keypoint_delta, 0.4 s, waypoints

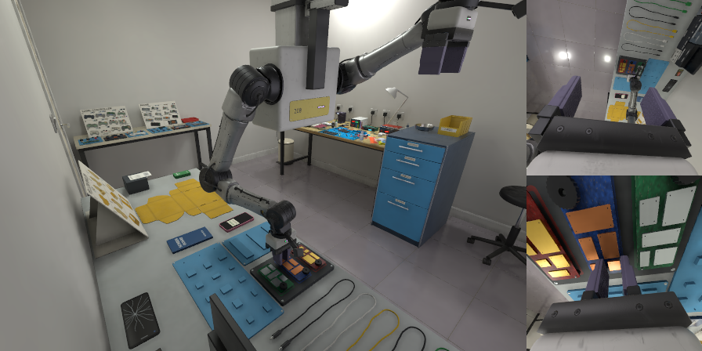R 48 610 681, 1 100 0, -79 0 -62, 22. L 379 14 583, 0 100 0, -80 0 -59, 94. Base. Camera 1449, -1 40 91, 100 2 0

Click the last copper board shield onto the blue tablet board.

R501497499487500490511500511 L500500500
